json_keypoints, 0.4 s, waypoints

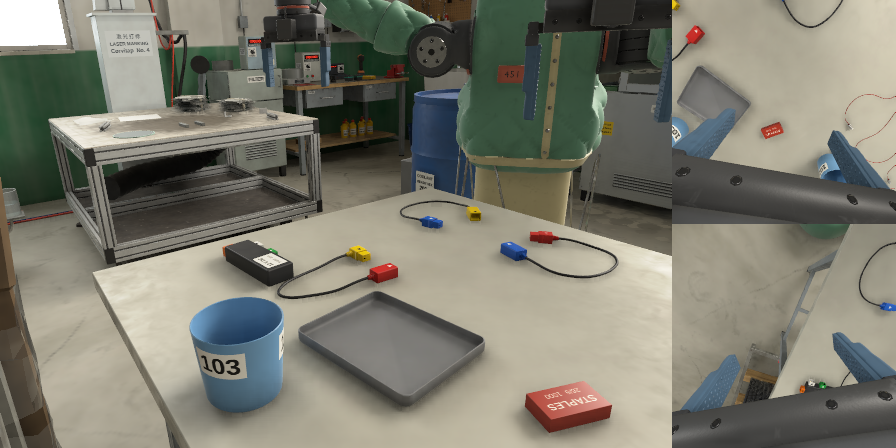R 538 -441 263, 0 0 -100, 0 100 0, 110. L 907 59 259, 0 0 -100, 0 100 0, 110. Camera 1476 -4 328, -88 -34 -34, -35 94 -3
{"right": {"points": [538.5, -441.6, 382.6, 538.4, -506.5, 262.5, 538.4, -376.5, 262.6]}, "left": {"points": [907.0, 59.0, 378.9, 906.8, 124.1, 259.0, 906.9, -5.9, 258.8]}}

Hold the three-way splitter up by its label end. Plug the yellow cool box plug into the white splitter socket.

{"right": {"points": [547.4, -434.5, 377.9, 546.8, -477.9, 257.3, 550.7, -388.0, 258.6]}, "left": {"points": [906.5, 42.6, 374.6, 904.4, 93.3, 253.8, 906.4, -11.7, 255.4]}}
